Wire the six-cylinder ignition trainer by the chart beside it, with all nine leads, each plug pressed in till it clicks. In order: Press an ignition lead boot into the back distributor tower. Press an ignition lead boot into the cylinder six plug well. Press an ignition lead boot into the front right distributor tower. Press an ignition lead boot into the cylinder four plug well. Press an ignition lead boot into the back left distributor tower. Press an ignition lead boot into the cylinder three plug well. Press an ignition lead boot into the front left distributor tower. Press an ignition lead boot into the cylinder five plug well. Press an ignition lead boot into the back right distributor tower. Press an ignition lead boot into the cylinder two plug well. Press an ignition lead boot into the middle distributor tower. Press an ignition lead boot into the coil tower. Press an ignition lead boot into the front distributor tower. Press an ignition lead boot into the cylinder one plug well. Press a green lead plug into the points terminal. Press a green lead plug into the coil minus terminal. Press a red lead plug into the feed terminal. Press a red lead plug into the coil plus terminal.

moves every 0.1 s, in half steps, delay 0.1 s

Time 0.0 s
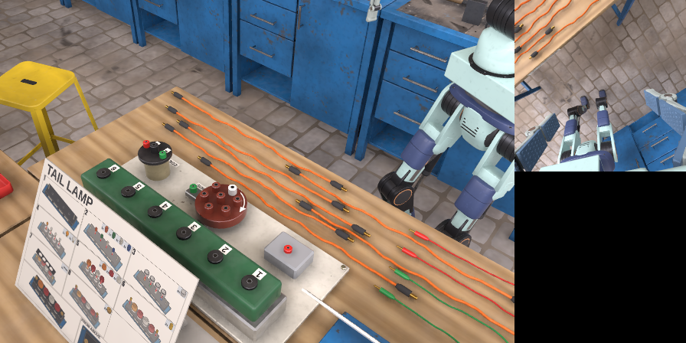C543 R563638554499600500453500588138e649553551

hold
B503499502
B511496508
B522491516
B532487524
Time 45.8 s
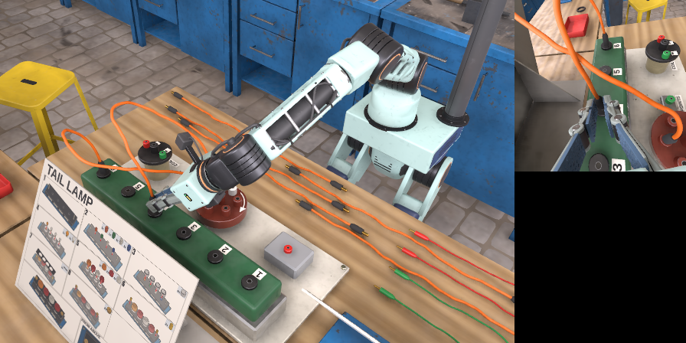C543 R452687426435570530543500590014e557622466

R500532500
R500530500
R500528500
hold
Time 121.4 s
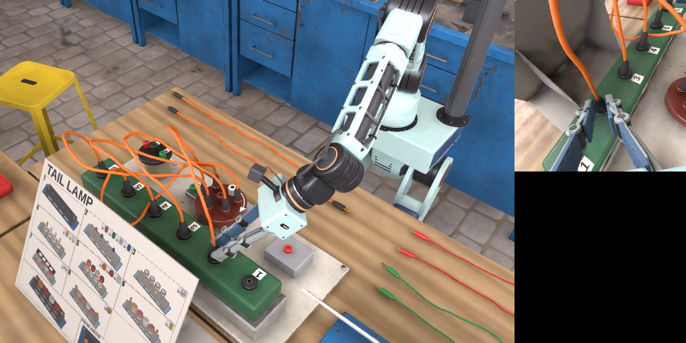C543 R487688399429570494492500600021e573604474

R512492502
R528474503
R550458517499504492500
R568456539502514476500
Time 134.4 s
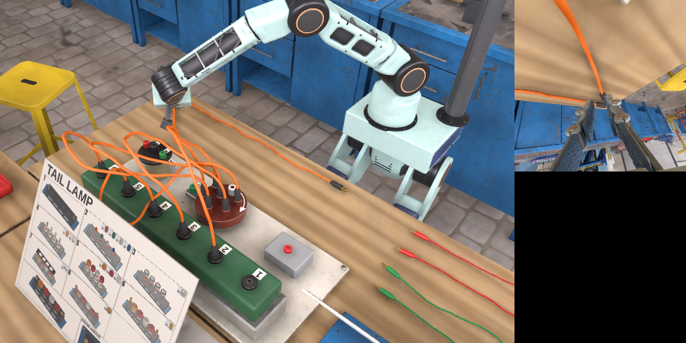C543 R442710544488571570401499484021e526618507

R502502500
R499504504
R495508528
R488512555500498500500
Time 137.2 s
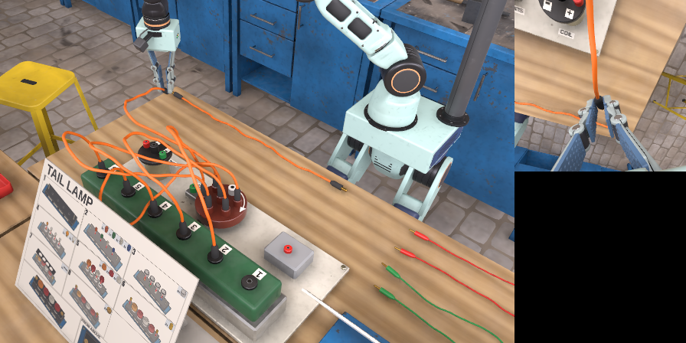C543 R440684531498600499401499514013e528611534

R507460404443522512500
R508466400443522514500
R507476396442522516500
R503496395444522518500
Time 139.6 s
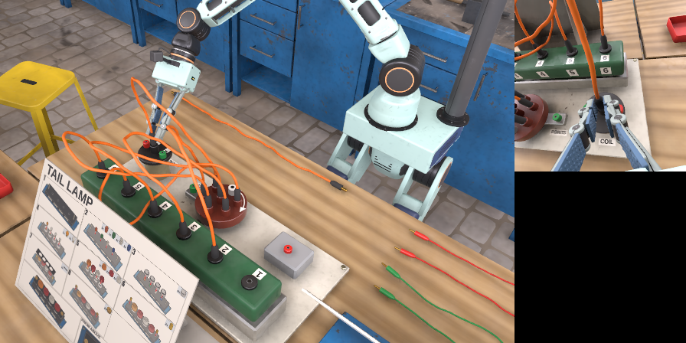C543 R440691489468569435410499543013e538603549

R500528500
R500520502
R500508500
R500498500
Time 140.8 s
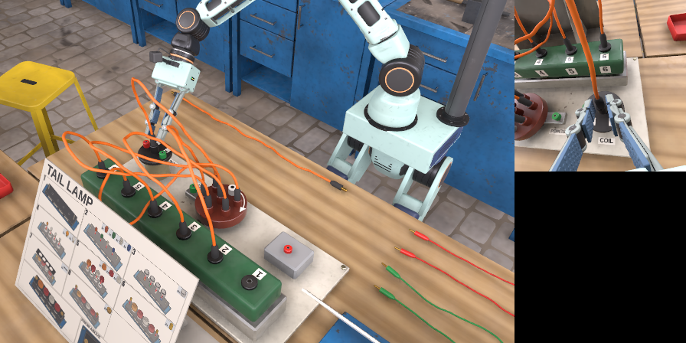C543 R439691489469570436410499543022e538603548

R514474523
R534460537497506491500
R562454540494512475500
R582462529493518458500
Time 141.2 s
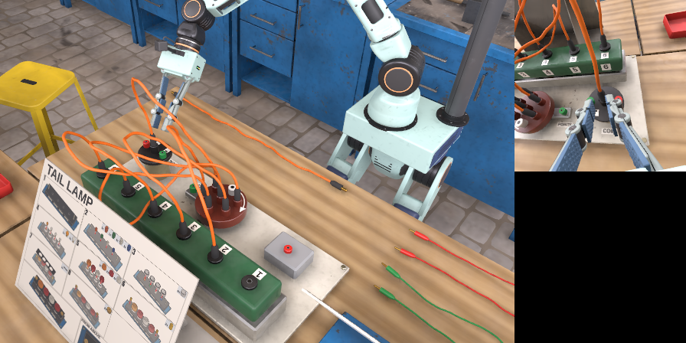C543 R447684496472571435412507547022e546597549

R593480517493524448500
R595494503494526444500
R596502497494526444500
R596508495498526445500
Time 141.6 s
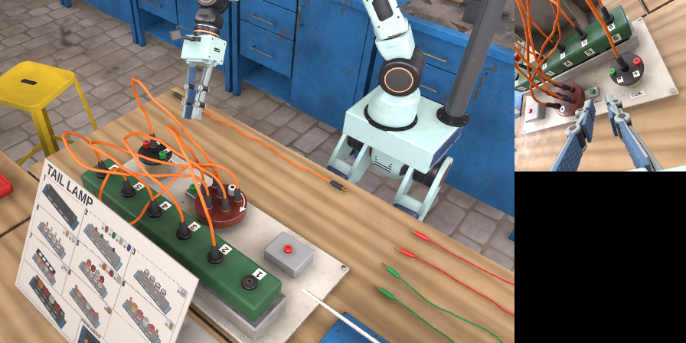C543 R465681498485575436429537560022e553592546

R595514493500528445500
R597518493502528443500
R596520495506528442500
R592522494508528445500
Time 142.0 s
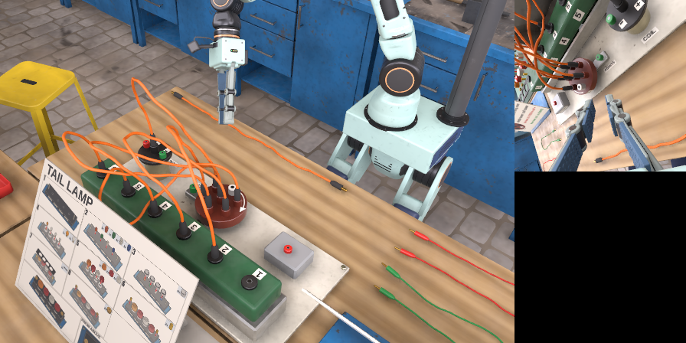C543 R488685497505578438468560573022e561587541

R591522494510528447500
R591524492514528448500
R591528492516530446500
R589530494518528446500
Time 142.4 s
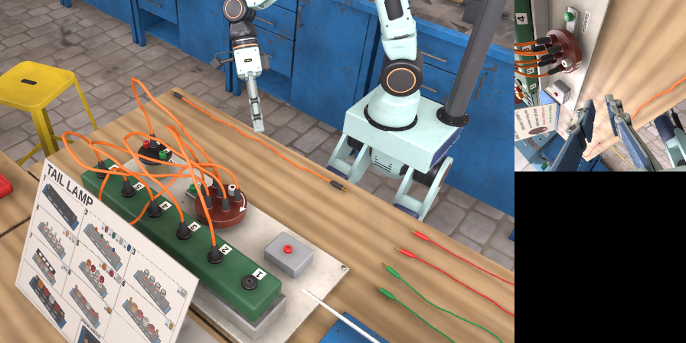C543 R505689495520578441504559580022e563586538

R591530494520528447500
R589534492523528449500
R585536489525526452500
R577542488527526454500
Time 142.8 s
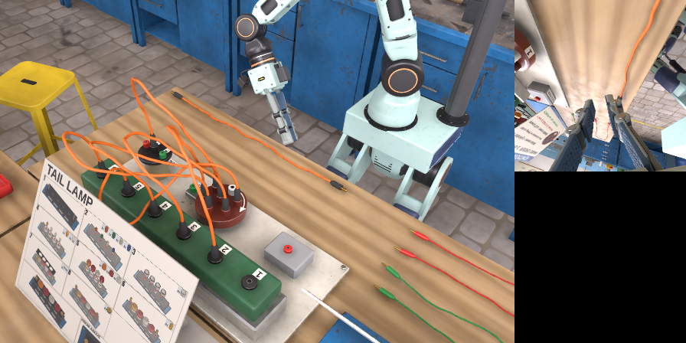C543 R526697493539575448545534583022e563586535

R575550487529528452500
R561552487526522460500
R539550487519514473500e458520496
R520538489511508486500
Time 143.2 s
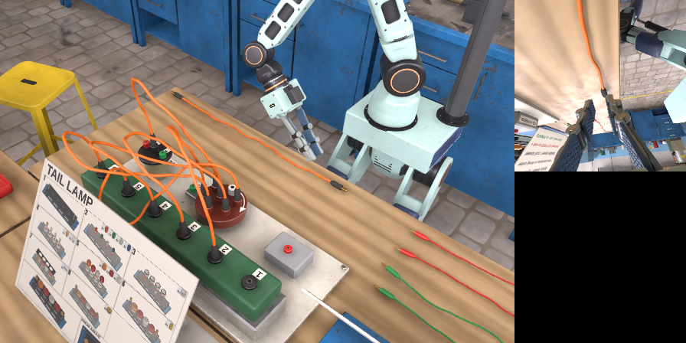C543 R539708491553571454564503577022e555589533

hold
R502504500502500500500
hold
hold
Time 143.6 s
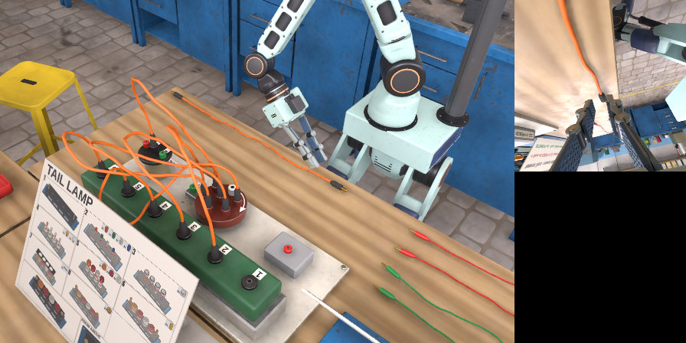C543 R541711490554571454565500576022e553590533

R520504481
R541512465
R550518458
R547524464
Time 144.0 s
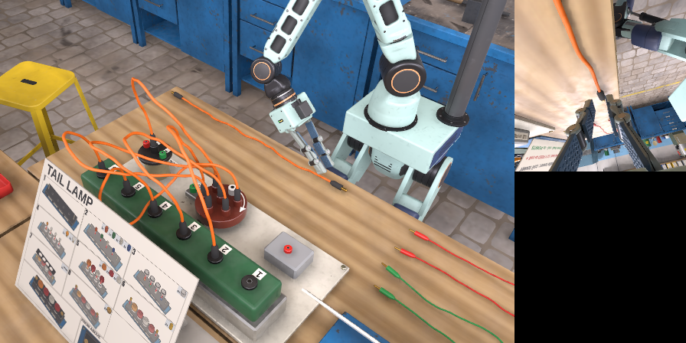C543 R548713484554571455565500576022e555590531

R533528475
R519532487
R505526495
R500516498
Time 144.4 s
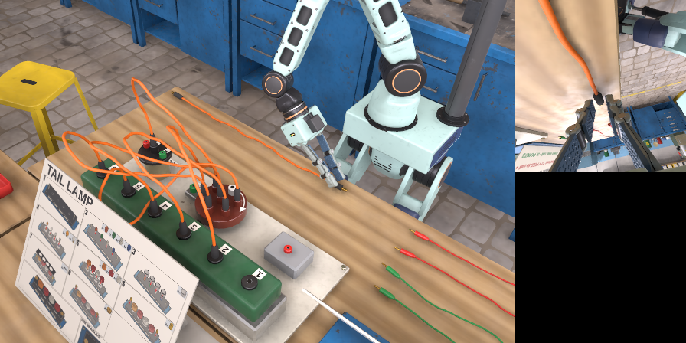C543 R552719480554571454565500576022e551592529

R500508500
hold
hold
R500502500500498500478
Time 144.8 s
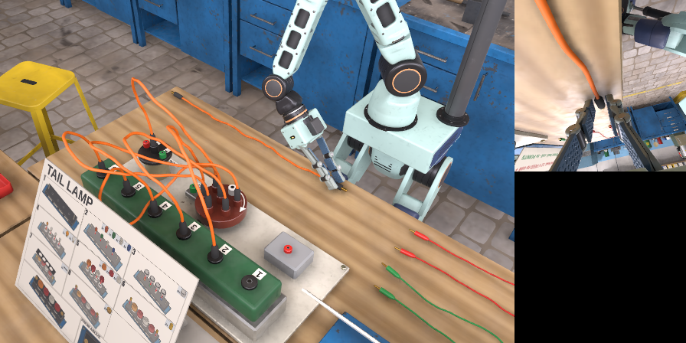C543 R552720480554571454565500576022e550592529

hold
hold
hold
hold
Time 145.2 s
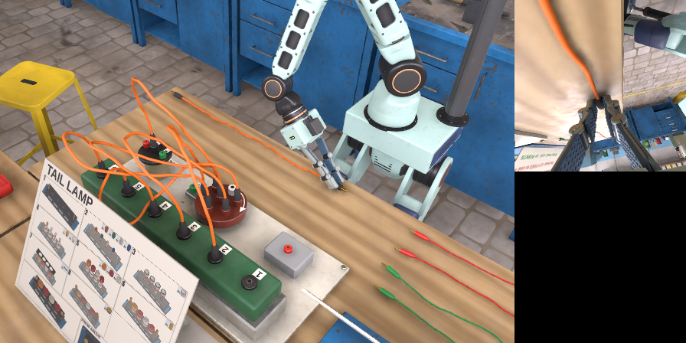C543 R552720480554571454564500577014e550592529

hold
R500482502497498504500
R500450502494496509500
R492426499486488522500
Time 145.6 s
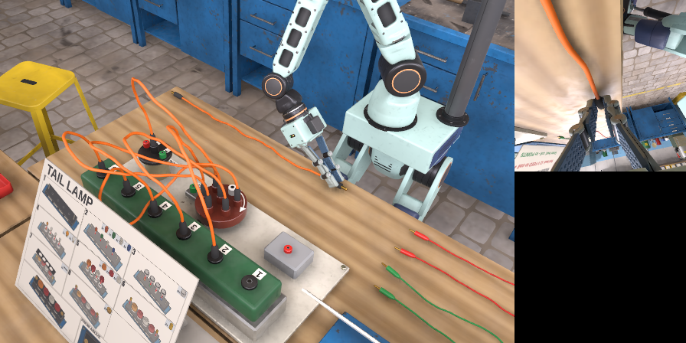C543 R552717480553571454563503577014e551592529

R482426497476478534500
R467434494470472543500
R457442490469470547500
R449448489473470550500
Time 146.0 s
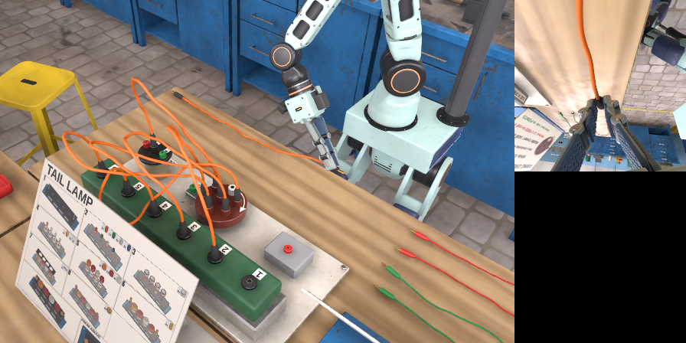C543 R546701479538576448541537584014e575582531

R441454487474470552500
R437458487476468555500
R437462487480468553500
R435464486484468554500
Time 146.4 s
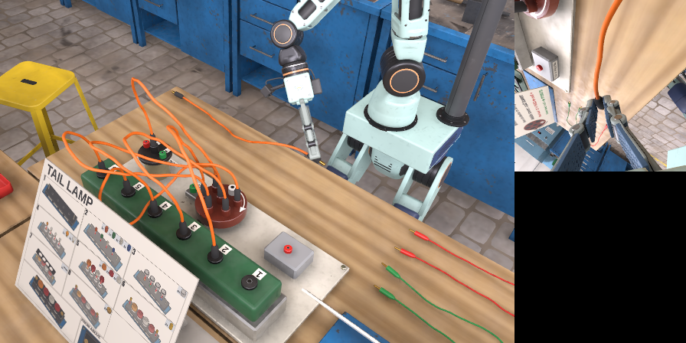C543 R535692477523578442507558581014e583580531

R433466486486468556500
R432470484490470557500
R432474484492470557500
R430478483494470558500
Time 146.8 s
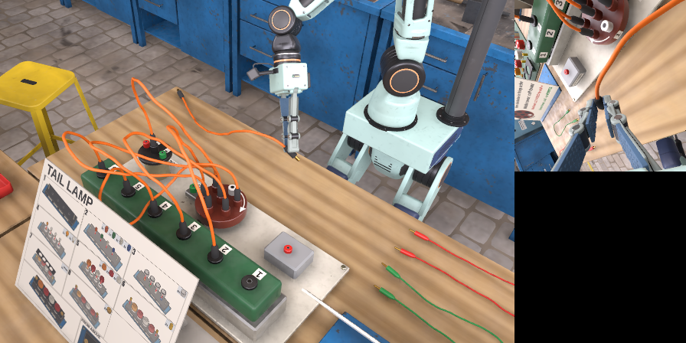C543 R520685473504578438463559572014e587580530

R428482485498470557500
R426490483502470557500
R422498480504470560500
R427512477505470560500
